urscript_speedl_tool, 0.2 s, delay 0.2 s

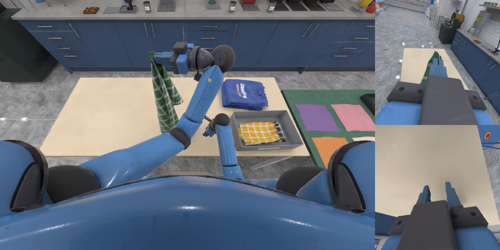R 127 761 353, -20 96 17, -48 5 -88, 40. L -103 284 422, -92 20 33, 33 -3 94, 2. Base. Head 0 62. Camera 863, 0 88 47, 100 0 0

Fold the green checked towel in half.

speedl(in_tool([0.000, 0.000, 0.000, 0.00, 0.00, 0.00]), a=5) # right
rq_move(145) # right
speedl(in_tool([-0.066, 0.097, 0.162, -0.19, -0.26, -0.13]), a=5) # left
rq_move(255) # left
set_base([0.000, 0.000, 0.00])
set_head([0.00, 0.00])
